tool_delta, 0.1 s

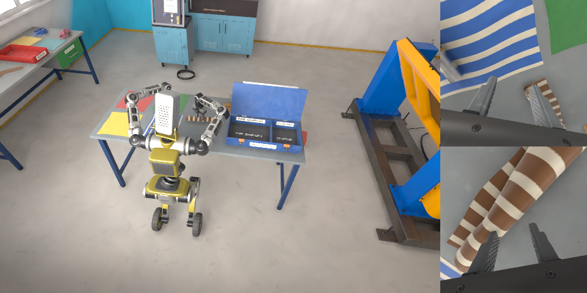R -136 1336 1570, 0 100 0, 79 0 -61, 46. L -351 1263 1595, 17 99 -3, 68 -10 73, 50. Base. Camera 1386, 2 73 68, 100 -2 0

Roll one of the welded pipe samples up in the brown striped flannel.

R500499503 L500500500 B500500500
